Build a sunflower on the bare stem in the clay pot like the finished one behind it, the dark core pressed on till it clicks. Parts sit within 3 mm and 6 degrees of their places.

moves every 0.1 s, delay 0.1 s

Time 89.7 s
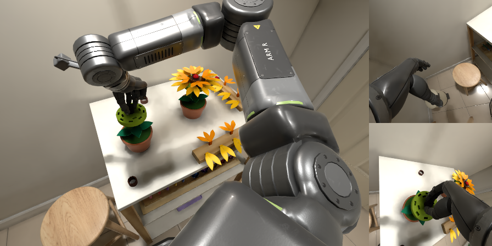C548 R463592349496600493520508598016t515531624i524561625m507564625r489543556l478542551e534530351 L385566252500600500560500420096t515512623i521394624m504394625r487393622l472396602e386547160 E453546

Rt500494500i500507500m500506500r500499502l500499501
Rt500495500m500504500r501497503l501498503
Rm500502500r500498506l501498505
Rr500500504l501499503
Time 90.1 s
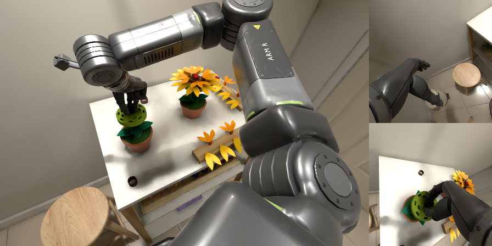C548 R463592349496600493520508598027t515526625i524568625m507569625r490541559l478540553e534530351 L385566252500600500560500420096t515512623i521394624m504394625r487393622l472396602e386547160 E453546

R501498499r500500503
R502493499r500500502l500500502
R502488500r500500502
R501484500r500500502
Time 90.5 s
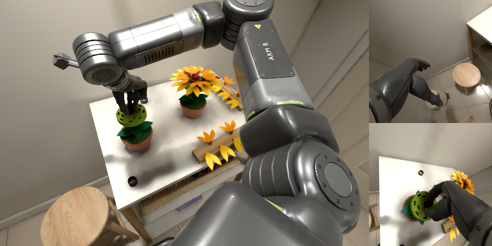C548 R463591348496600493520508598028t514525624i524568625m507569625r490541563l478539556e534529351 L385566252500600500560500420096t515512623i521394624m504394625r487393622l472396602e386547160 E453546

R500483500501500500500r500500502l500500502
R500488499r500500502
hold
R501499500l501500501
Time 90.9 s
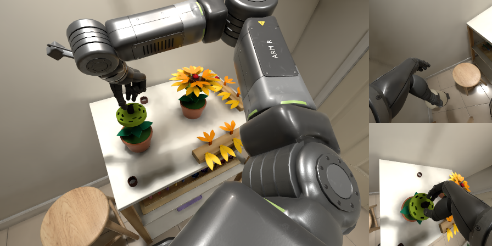C548 R463586348496600494520507598028t514525625i524568625m507569625r490541565l478539559e534527351 L385566252500600500560500420096t515512623i521394624m504394625r487393622l472396602e386547160 E453546

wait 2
Rt506503500i500506501m500501501
Rt530516497i501520501m500512503r500497507l500500502
Rt548535484i502547492m500547501r498509536l499500516
Rt545552467i502562476m499564490r494553553l491524541
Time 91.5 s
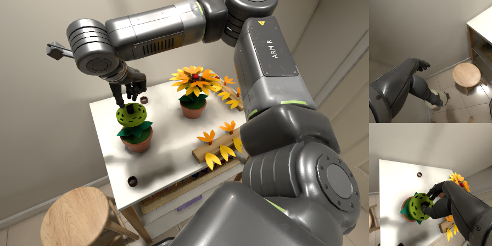C548 R463586348496600494520507598031t534533624i525582626m507577628r490538571l479539561e534527351 L385566252500600500560500420096t515512623i521394624m504394625r487393622l472396602e386547160 E453546

Rt518559457i501547476m498561479r493597528l481567534
Rt490548464i500523485m498537479r494593494l480580507
Rt490523481i500509491m499516488r499545485l488554488
Rt495505495i499501499m499507493r500511492l498521486
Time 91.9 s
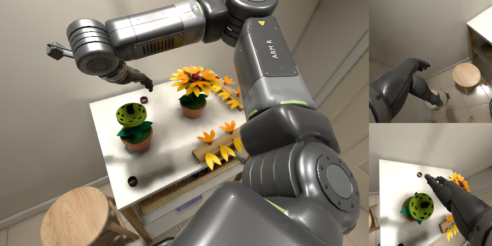C548 R463586348496600494520507598028t563599577i526638603m505647609r482636606l459610596e534527351 L385566252500600500560500420096t515512623i521394624m504394625r487393622l472396602e386547160 E453546

Rt500490507i493478517m499478513r501490507l500504497
Rt492477514i490444528m499430516r503450515l502483511
Rt480464512i492419521m501401484r506412492l511439510
Rt468457500i497437507m502424455r506419460l517423480
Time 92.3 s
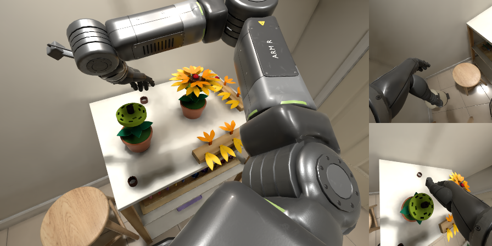C548 R463586348496600494520507598000t555586587i517603625m504600625r485604619l461608597e534527351 L385566252500600500560500420096t515512623i521394624m504394625r487393622l472396602e386547160 E453546

Rt472467494m502466457r503456449l514443460
Rt483479493l509481464
Ri500496499l503498487
Rt497498498m500499496r500500496l501500495
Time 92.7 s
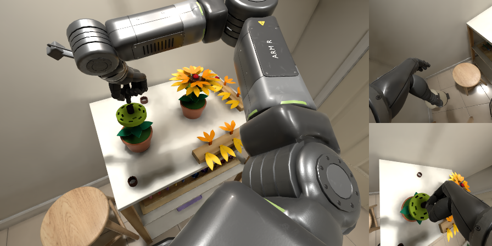C548 R463586348496600494520507598000t525547583i516553626m506544578r490540569l477538563e534527351 L385566252500600500560500420096t515512623i521394624m504394625r487393622l472396602e386547160 E453546

R502501499502500499500t498498499i501496499l500500497
R503504498506500497500t498498499
R503506497506500496500
R502506498t499500499
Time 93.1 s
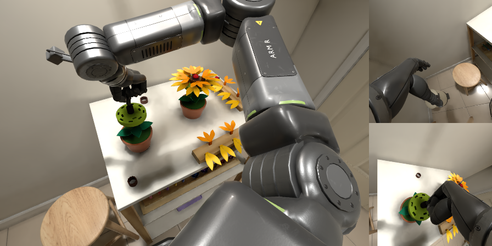C548 R463587348499600498520502598000t522544581i517549625m506543575r490540566l477538560e533527350 L385566252500600500560500420096t515512623i521394624m504394625r487393622l472396602e386547160 E453546

R501505499
R501504500
R502504500
R501505501
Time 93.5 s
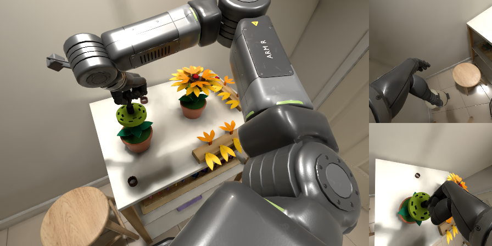C548 R463588348500600500520500598000t521544581i518548625m506543575r490540566l477539560e531528351 L385566252500600500560500420096t515512623i521394624m504394625r487393622l472396602e386547160 E453546

R501506501
R501507500i499501500
hold
Ri499503501
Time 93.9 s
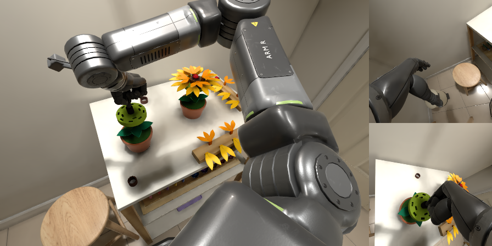C548 R463589349500600500521500598000t521544581i518545623m506543575r490540566l477539560e531528351 L385566252500600500560500420096t515512623i521394624m504394625r487393622l472396602e386547160 E453546

Ri499501501
R501505500
Ri499504501
Ri499503501
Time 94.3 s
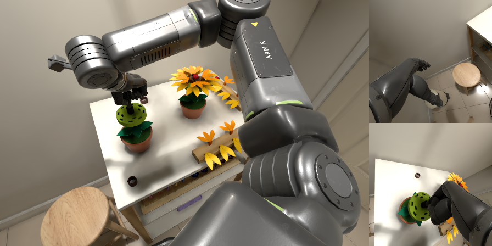C548 R463589349500600500521500598000t521544580i518545624m506543575r490540566l477539560e531528351 L384566252500600500560500420096t515512623i521394624m504394625r487393622l472396602e386547160 E453546

Ri499504501
hold
R501502500i499504501
R501499499
R501496499i499505502
R501492499i499505502
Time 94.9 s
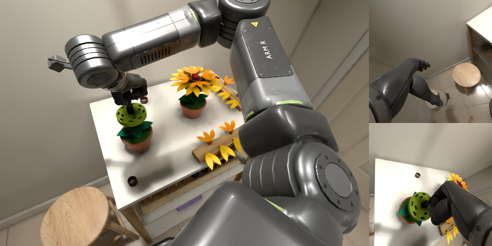C548 R464589348500600500520500598000t521544580i518546624m506543575r490540566l477539560e531528351 L385566252500600500560500420096t515512623i521394624m504394625r487393622l472396602e386547160 E453546

R501485499i499504501e502489497
R501480500i500501500e504482495
R501476500i500498500e503477492
R501478499i500497499
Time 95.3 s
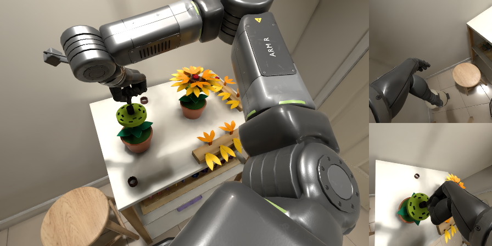C548 R463584348500600500520500598000t521544580i517550625m506543575r490540566l477539560e532524349 L384566252500600500560500420096t515512623i521394624m504394625r487393622l472396602e386547160 E453546

R501485499i500498500
hold
hold
hold
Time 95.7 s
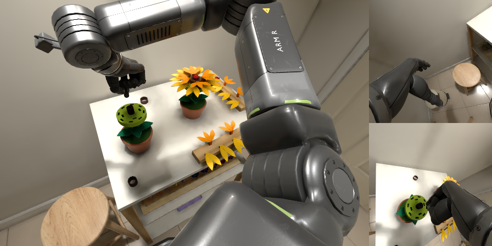C548 R464578348500600500520500598000t521544580i517547624m506543575r490540566l477539560e533520348 L384566252500600500560500420096t515512623i521394624m504394625r487393622l472396602e386547160 E453546

Rt500500503i500504502m500500501
Rt499497520i499520505m500502513
Rt496478539i500537504m499517536
Rt495455539i503543501m499541546l501500500
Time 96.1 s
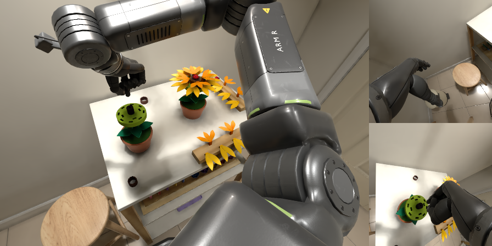C548 R464579348500600500520500598000t521544593i517559627m506543583r490540566l477539560e533520348 L384566252500600500560500420096t515512623i521394624m504394625r487393622l472396602e386547160 E453546

Rt496451522i505535497m501552534
Rt498467505i504521496m501539515
Rt499483498i504514497m501525502
Rt499492498m501513499
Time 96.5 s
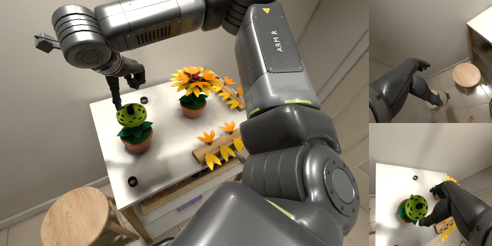C548 R464579348500600500520500598089t516494624i521598626m506596626r490540566l478538560e533520348 L384566252500600500560500420096t515512623i521394624m504394625r487393622l472396602e386547160 E453546

hold
hold
hold
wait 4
R501496488500496500500t500510501i500491501m500494500e499493497
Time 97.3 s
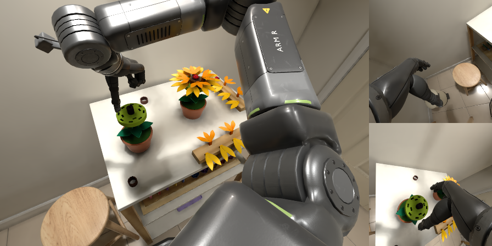C548 R464579348500600500520500598096t515488623i523606624m507606625r490540566l478538560e533520348 L384566252500600500560500420096t515512623i521394624m504394625r487393622l472396602e386547160 E453546

R502494474500493500500t500516501i500486501m500489500e498483492
R502496459501489500500t500516501i500485501m500487500e494481491
R503502451500487500500t500514500i500487500m500487500e489487492
R503512449500486500500t500514500i500487500m500487500
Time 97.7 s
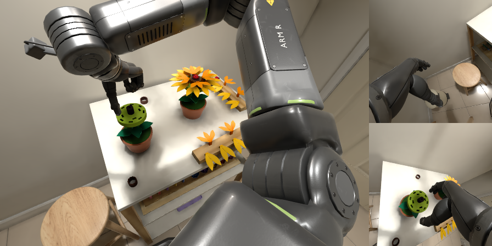C548 R464577339500600500512500599077t515502624i523592625m507595625r490540566l478538560e532515345 L384566252500600500560500420096t515512623i521394624m504394625r487393622l472396602e386547160 E453546

R503522453500486500500t500513500i500488500m500488500
R502532460499486500500t500510500i500490500m500488500
R502540467499485500500t500503500i500495500m500494500
R502546474499485500500t500502500i500497500m500496500e473519502
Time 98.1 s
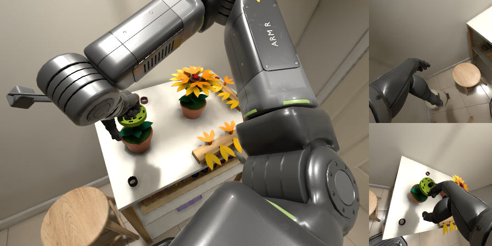C548 R464585320500600501492499600046t515517624i523577625m507580625r490540566l478538560e523515344 L384566252500600500560500420096t515512623i521394624m504394625r487393622l472396602e386547160 E453546

R502548480499486500500t500499500m499500500e474526503
R502550485500486500500t500505500i500497500m500497500r500500499l501501498e476534505
R501550490500487501500t500499500i501500500m500500501r500501500l501501500
R501544494500488501500t500505500i500498500m500497500r500500499l501500499
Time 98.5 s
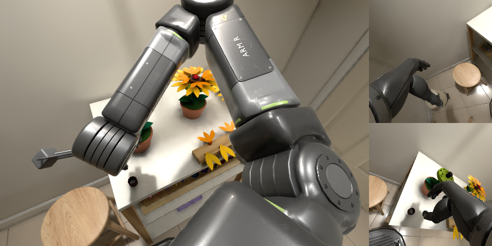C548 R465605311500600500472500596041t515519624i523574625m506576625r490540566l478539560e512525346 L384566252500600500560500420096t515512623i521394624m504394625r487393622l472396602e386547160 E453546

R502538496500490500500t500499500i500501500m500499500r500500501l500500501
R502529498500492500500
R501523499500494500500
R501517500500495501500
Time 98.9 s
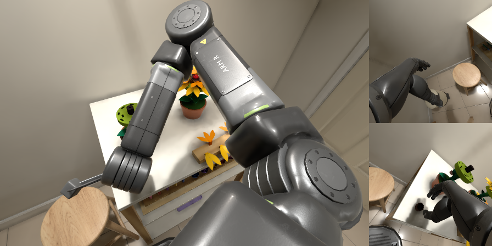C548 R465621309500600500458500591039t515520624i523573625m506574625r490540566l479539560e508537347 L384566252500600500560500420096t515512623i521394624m504394625r487393622l472396602e386547160 E453546

R501514500500496501500
R501508500
R501502500500499500500
hold
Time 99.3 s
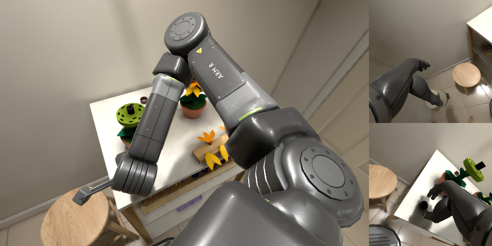C548 R465628309500600500453499588040t515519624i523574625m506574625r490540566l479539560e507542348 L384566252500600500560500420096t515512623i521394624m504394625r487393622l472396602e386547160 E453546

hold
hold
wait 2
R500508501e504515504
R500516501e506528505
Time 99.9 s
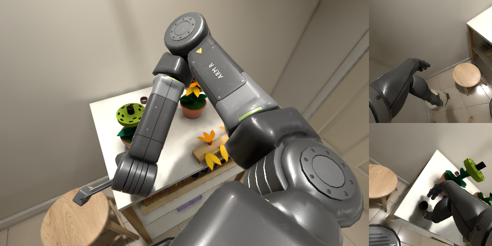C548 R465628309500600500453500588040t515519624i523574625m506574625r490540566l479539560e507542348 L384566252500600500560500420096t515512623i521394624m504394625r487393622l472396602e386547160 E453546

R501520500
R501516500
R501510500
hold
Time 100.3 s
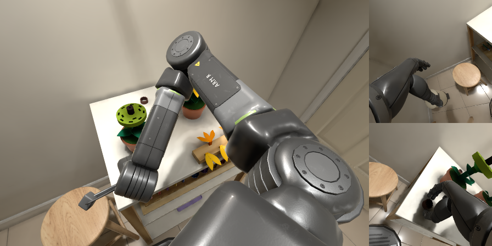C548 R465635309500600500453500588040t515519624i523574625m506574625r490540566l479539560e508551349 L384566252500600500560500420096t515512623i521394624m504394625r487393622l472396602e386547160 E453546

hold
Rt500502500i500497500m500497500
Rt500508500i500492500m500492500
Rt500506500i500494500m500494500
Rt500503500i500499500m500499500r500500498l500500499
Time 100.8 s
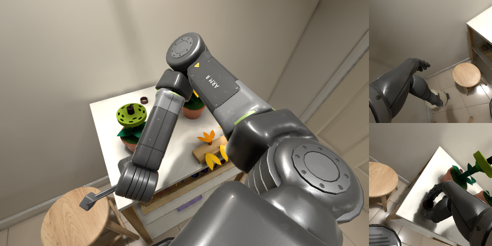C548 R465636309500600500453500588034t515522624i524571625m506571625r490540566l479539560e508552349 L384566252500600500560500420096t515512623i521394624m504394625r487393622l472396602e386547160 E453546

R501500500i500498500m500498500r500500499l501500500
Rt500504500i500495500m500495500
Rm500495500r500500501
Rt500501500i500496500m500496500
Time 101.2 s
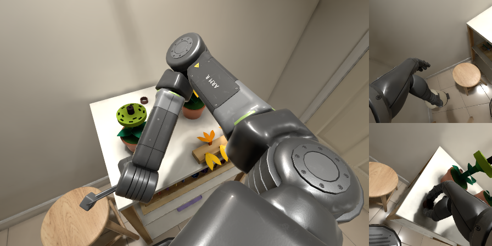C548 R465636309500600500453500588024t515526624i524565626m506566625r490540566l479539560e508552349 L384566252500600500560500420096t515512623i521394624m504394625r487393622l472396602e386547160 E453546

Rt500503499i500499499m500500499r500500499l500500499
Rr500500498l500500498
Rr500500497
Rl500500498
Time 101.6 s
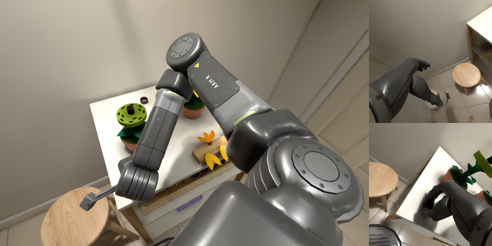C548 R465636309500600500453500588024t515527624i524565625m506566625r490540565l479539558e508552349 L384566252500600500560500420096t515512623i521394624m504394625r487393622l472396602e386547160 E453546

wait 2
R501493500
R501486500
R500476501
R501468503e509476502
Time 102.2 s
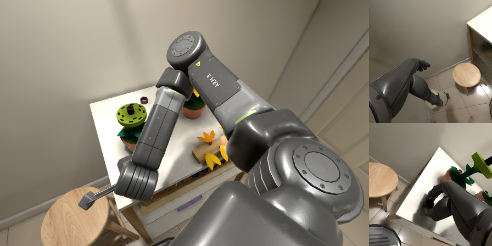C548 R465633309500600500453500588023t515527624i524565625m506566625r490540563l479539557e509550349 L384566252500600500560500420096t515512623i521394624m504394625r487393622l472396602e386547160 E453546

R501456505e516467503
R501449509e523461502 Le500499500
R500446514e531461502
R500447520t500501500m500499500r500501499e538466501
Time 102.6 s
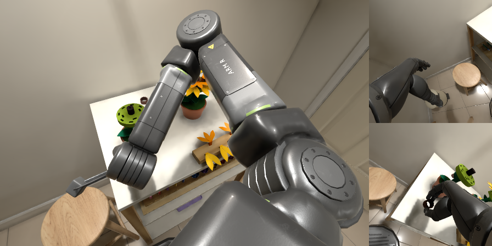C548 R465617311500600500453499588023t515527624i524565625m506566625r490540563l479539557e515538350 L384567252500600500560500420096t515512623i521394624m504394625r487393622l472396602e386547160 E453546

R500449527e546470501
R500454532
R499459538t501502500
R499465542m500499500
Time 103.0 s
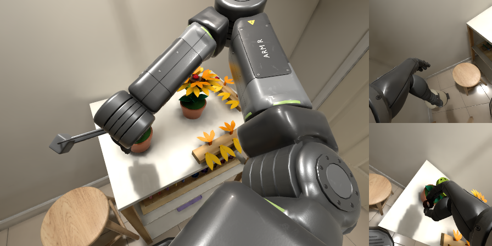C548 R464597321500600500453500588023t515527624i524565625m506566625r490541562l479539557e532526350 L384566252500600500560500420096t515512623i521394624m504394625r487393622l472396602e386547160 E453546

R499473543
R499482541
R499490534t500502499
R499494528e512502499
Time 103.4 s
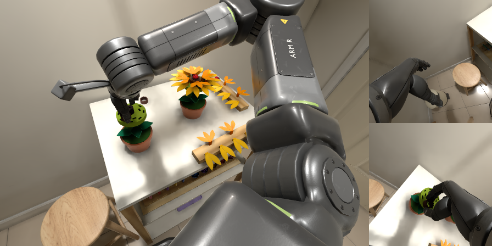C548 R463585337500600500453500588023t516527624i524565625m506565625r490541562l479539557e546526350 L384566252500600500560500420096t515512623i521394624m504394625r487393622l472396602e386547159 E453546

R499499521
R500502516m500498500
R500505511
R501505507
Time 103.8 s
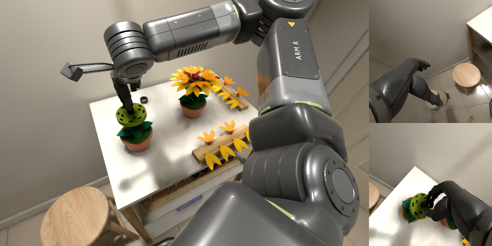C548 R463584347500600500452500588023t516527624i524565625m506565625r490541562l479539557e550527350 L385566252500600500560500420096t515512623i521394624m504394625r487393622l472396602e386547159 E453546

R501503503
hold
hold
hold
hold
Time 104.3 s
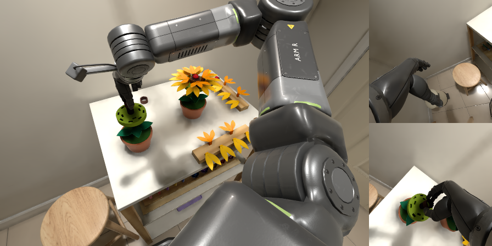C548 R463586349500600500453500588023t516527624i524565625m506565625r490541562l479539557e551528350 L385566252500600500560500420096t515512623i521394624m504394625r487393622l472396602e386547159 E453546

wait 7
R501500497507501502500
R501501495514501504500
R502502493518500504500
R502501493518500504500
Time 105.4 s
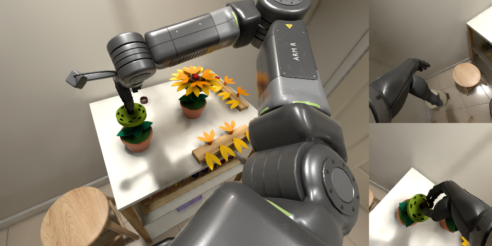C548 R463586348497600509453491588023t516527624i524565625m506565625r490541562l479539557e549528350 L385566252500600500560500420096t515512623i521394624m504394625r487393622l472396602e386547159 E453546

R501502496512500503500
R500503499
R500503502499501499500
R499501503496500498500
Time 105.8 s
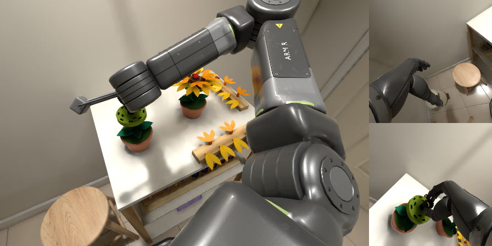C548 R463587347493596526454474585023t516527624i524565625m506565625r490541562l479539557e546528351 L385566252500600500560500420096t515512623i521394624m504394625r487393622l472396602e386547160 E453546

R499500504492500496500t499502500m500499499e502495498
R499499504489500494500
R499500504487500493500i500499500
R499500503487500494500
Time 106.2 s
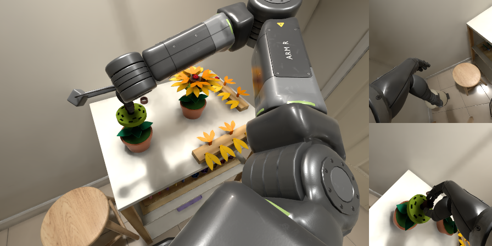C548 R463588348499599517453485587023t515527624i524564625m506564625r490541562l479539557e546527350 L384566252500600500560500420096t515512623i521394624m504394625r487393622l472396602e386547160 E453546

R499500502492500496500t500501500
R500500501t500499500i500501500m500501500
Rt501499500i500502500m500502500
Rt501499500
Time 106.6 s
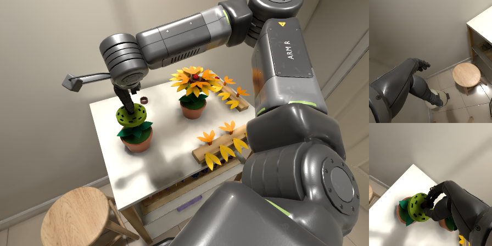C548 R462589349505600505453498588023t515526624i524564625m506564625r490541562l479539557e546527350 L384566252500600500560500420096t515512623i521394624m504394625r487393622l472396602e386547159 E453546

Ri500502500
Ri500501500
R501501499i500501500m500502500r500500501l500500501
R501502499i500501500r500500502l500500502
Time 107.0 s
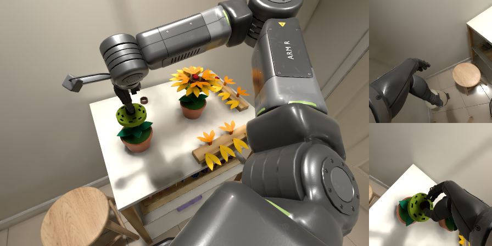C548 R462589349505600505453498588026t516525624i524567625m506566625r490541562l479539557e546527350 L384566252500600500560500420096t515512623i521394624m504394625r487393622l472396602e386547159 E453546

R501502500t499500500i500502500
R500502500r500500502
Rl500500501
hold
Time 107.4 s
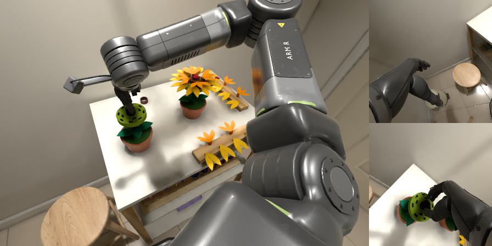C548 R463590349505600505453498588028t515525624i524568625m506568625r490541564l478539559e546528350 L384566252500600500560500420096t515512623i521394624m504394625r487393622l472396602e386547159 E453546

R501499500r500499501
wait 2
Rt500499500i500501500m500502500
hold
R501498500
R501495500t500499500
R500492500
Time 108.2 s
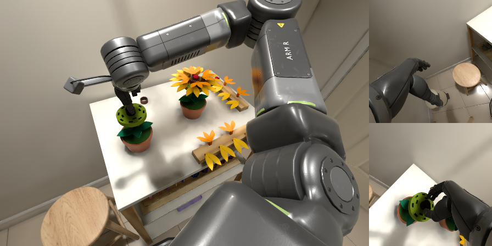C548 R463590349505600505453498588030t515524624i524570625m506570625r490540566l478539559e546528350 L384566252500600500560500420096t515512623i521394624m504394625r487393622l472396602e386547159 E453546

R500490500
R500487504499502500500t500494500i500506500m500506500
R500481512498505500500t500492500i500508500m500508500
R499485526498509500500
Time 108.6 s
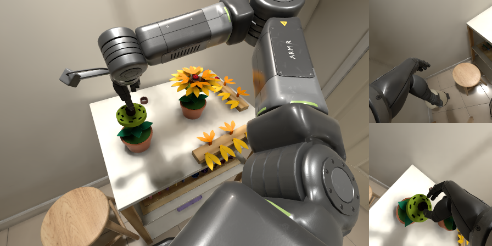C548 R462585350505600504454499589037t515521624i524573625m506573625r490540566l478539559e546527350 L384566252500600500560500420096t515512623i521394624m504394625r487393622l472396602e386547160 E453546

R498499542498512500500e498502501
R498514552497514500500e494508503
R497523553497514501500e491511504
R497529551497514501500e488514505
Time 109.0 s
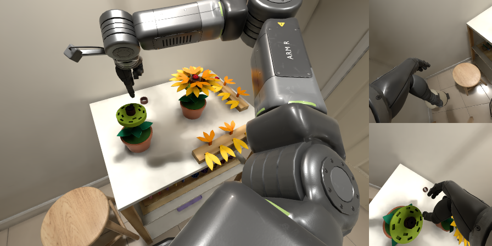C548 R461586367506600499470503595046t515516624i524577625m507578625r490540566l478539559e546527350 L384566252500600500560500420096t515512623i521394624m504394625r487393622l472396602e386547160 E453546

R498532549498514501500e483515505
R498534547498514501500e481517505
R498537546498514501500e478518504
R498538544498514502500e476518504
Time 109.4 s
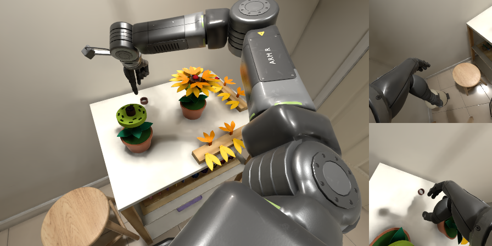C548 R460600386504600494489507599046t515516624i524578625m507578625r490540566l478539559e539534352 L384567252500600500560500420096t515512623i521394624m504394625r487393622l472396602e386548159 E453546

R499541542498514502500
R498538538498514502500
R499536531498512501500
R499530523499510501500
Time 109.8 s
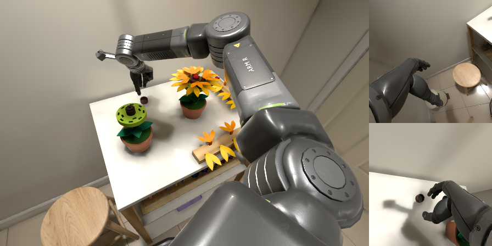C548 R459615402500599489509510599046t515516624i524578625m507578625r490540566l478539559e530542353 L384566252500600500560500420096t515512623i521394624m504394625r487393622l472396602e386547159 E453546

R500525516500508501500
R500520510500506501500
R500516505500504501500
R500511502500503501500
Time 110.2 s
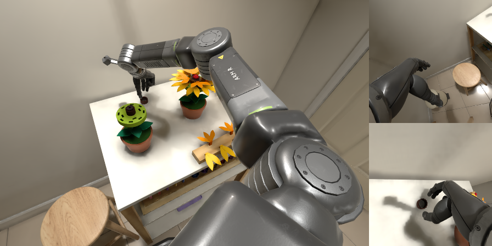C548 R459626409498599488519512598046t515516624i524578625m507578625r490540566l478539559e522549352 L385566252500600500560500420096t515512623i521394624m504394625r487393622l472396602e386547159 E453546

hold
hold
hold
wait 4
R501507500
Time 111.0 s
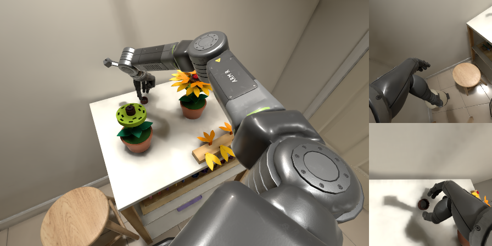C548 R459628409498599488520512597046t515516624i524578625m507578625r490540566l478539559e521552352 L385566252500600500560500420096t515512623i521394624m504394625r487393622l472396602e386547159 E453546

R500515500
R500519500
R500515500e493507498
R501508500
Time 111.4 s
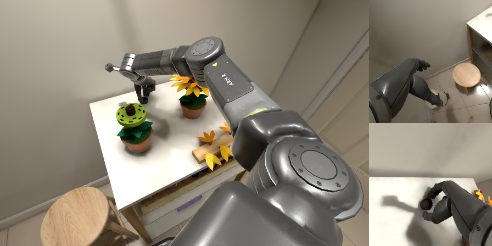C548 R459634409498599488521512597046t515516624i524578625m507578625r490540566l478539559e519555352 L385566252500600500560500420096t515512623i521394624m504394625r487393622l472396602e386547159 E453546

R500502499
R501500499
hold
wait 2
Rt500504500i500498500m500498500
